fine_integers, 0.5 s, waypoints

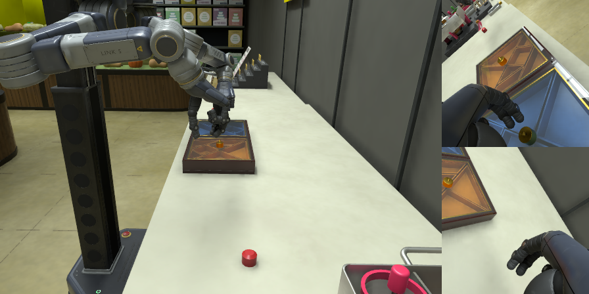R 373 -397 198, -7 -5 -100, 82 57 -9, 36, tips 15 21 124, 24 72 125, 6 72 125, -10 40 66, -22 39 60. L 395 130 93, -1 -6 -100, -3 100 -6, 36, tips 14 -21 124, 24 -72 125, 7 -72 125, -10 -40 66, -21 -39 60. Base. Camera 426 -1132 445, -2 93 -36, 100 3 1
37258,-39666,19803,-14354,-27462,1178,3596,1496,2123,12416,2386,7207,12539,646,7230,12523,-999,4044,6575,-2176,3932,5958,39472,12994,9286,462,-31305,925,3580,1447,-2128,12433,2424,-7181,12531,661,-7236,12527,-994,-3980,6569,-2123,-3947,5951,0,0,0

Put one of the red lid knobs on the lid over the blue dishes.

37277,-39598,19831,-14357,-27465,1194,3600,1503,2132,12417,2390,7212,12538,649,7234,12519,-1012,4026,6505,-2153,3936,5967,37419,31274,11373,6784,-30709,526,3631,1463,-2104,12430,2422,-7182,12528,664,-7223,12527,-1004,-4027,6519,-2132,-3938,5917,6,14,-1
